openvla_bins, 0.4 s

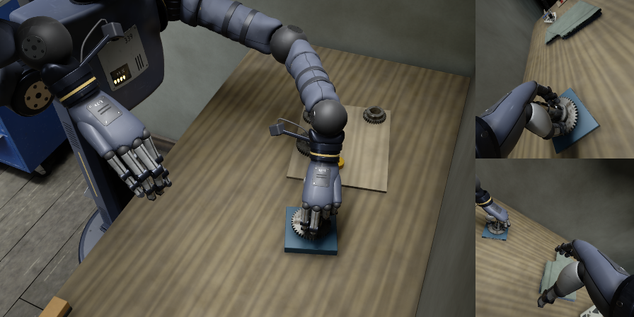R -160 13 743, 5 69 72, 80 40 -45, 96, tips 15 -12 123, 21 106 124, 4 106 125, -13 107 122, -28 104 102. L 157 128 1013, 6 70 71, 20 -71 68, 41, tips 15 -15 125, 24 -71 126, 7 -71 126, -10 -43 56, -22 -42 51. Base. Camera 1683, -5 -69 -72

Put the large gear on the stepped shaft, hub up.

128 128 128 128 128 128 255 128 128 128 128 128 128 128 128 128 128 128 128 128 128 128 127 109 108 130 127 129 157 128 135 128 128 118 127 128 118 128 128 130 130 128 130 130 128 128 128
